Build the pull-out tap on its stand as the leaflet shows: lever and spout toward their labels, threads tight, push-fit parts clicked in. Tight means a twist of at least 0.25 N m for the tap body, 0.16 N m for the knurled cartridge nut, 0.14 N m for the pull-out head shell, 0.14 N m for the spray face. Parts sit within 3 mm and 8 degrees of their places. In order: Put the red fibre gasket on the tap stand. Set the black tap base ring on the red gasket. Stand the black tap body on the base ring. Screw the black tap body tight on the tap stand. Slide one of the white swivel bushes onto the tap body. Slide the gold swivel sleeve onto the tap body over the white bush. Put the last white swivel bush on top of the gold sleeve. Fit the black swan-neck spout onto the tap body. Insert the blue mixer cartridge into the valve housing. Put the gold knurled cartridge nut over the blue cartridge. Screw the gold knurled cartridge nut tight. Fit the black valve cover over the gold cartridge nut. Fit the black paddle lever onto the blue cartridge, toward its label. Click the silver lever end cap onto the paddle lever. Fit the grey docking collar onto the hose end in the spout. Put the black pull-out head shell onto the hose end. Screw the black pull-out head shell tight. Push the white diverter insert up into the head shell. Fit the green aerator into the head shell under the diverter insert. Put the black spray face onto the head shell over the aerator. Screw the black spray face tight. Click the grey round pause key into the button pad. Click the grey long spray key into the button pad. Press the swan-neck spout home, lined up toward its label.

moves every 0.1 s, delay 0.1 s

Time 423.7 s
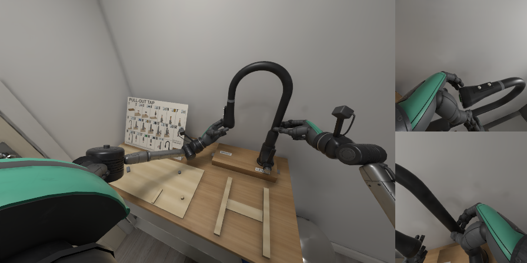C536 R575574356433542562567499574018t524528624i522562624m506560623r490543556l478542551e588586229 L529578376578445471464499407060t515491625i524416626m506417626r490460566l479461559e428570317 E532531

Lt500496500i500505500m500506500
Lt500496500i500505500m500506500
Lt500496500i500505500m500503500
Rt501545475 Lt500496500i500501500m500501499
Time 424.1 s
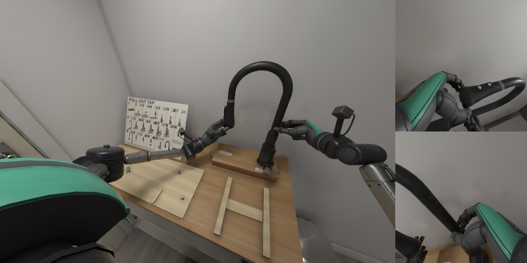C536 R575574356433542562567499574018t524528624i522562624m506560622r490543556l478542551e588586229 L529578376578445471464499407049t515486625i524421626m506422626r490460566l479461559e428570317 E532531

Lt500496500
Lt500498500i499502500m500503499
Lt500489498i499508499m500508498r500500498l500500499
Lt501480496i499513498m500513497r500500497l500500497
Lt502475494i499515497m500514496r500500497l501500497
Lr500500497
